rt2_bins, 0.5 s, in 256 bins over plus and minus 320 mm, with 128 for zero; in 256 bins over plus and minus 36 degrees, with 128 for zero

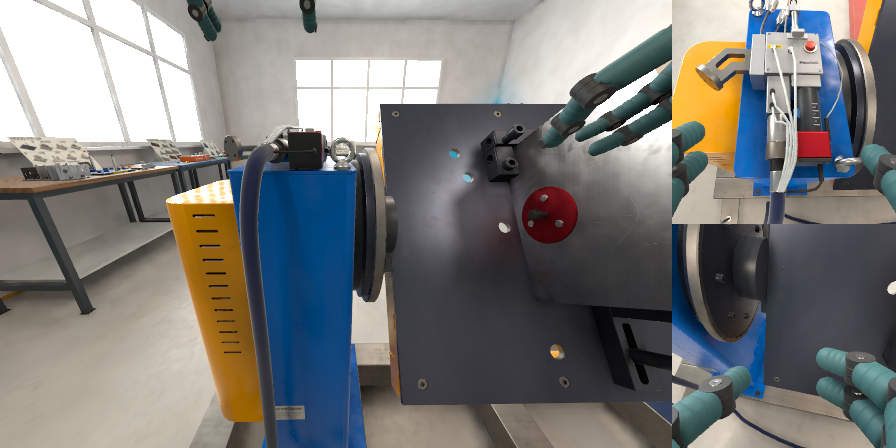R 462 -264 1074, 64 17 -75, 25 -97 0, 46, tips 0 -32 146, 12 31 147, -12 31 147. L 553 97 1210, 64 -4 -76, -4 -100 2, 109, tips 0 64 146, 12 -63 147, -12 -62 147. Base. Head 0 20. Camera 202 0 1066, 94 0 -34, 0 -100 0

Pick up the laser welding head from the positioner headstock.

0 128 128 128 128 128 128 162 128 128 128 128 128 128 128 128 128 128 128 128 128 128 128 34 128 128 128 128 128 128 128 128 128 132 128 129 128 128
